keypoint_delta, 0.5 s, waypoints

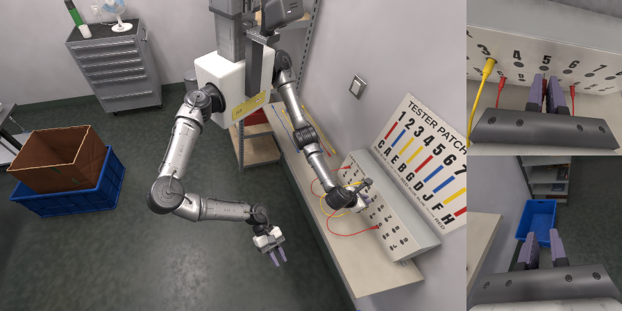R 136 832 209, 43 47 -77, -87 0 -49, 21. L 538 862 448, 86 47 18, 20 0 -98, 11. Base. Camera 1004, -2 77 64, 100 3 0

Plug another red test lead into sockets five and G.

R500500500 L507501502499499512503499491 B500500500
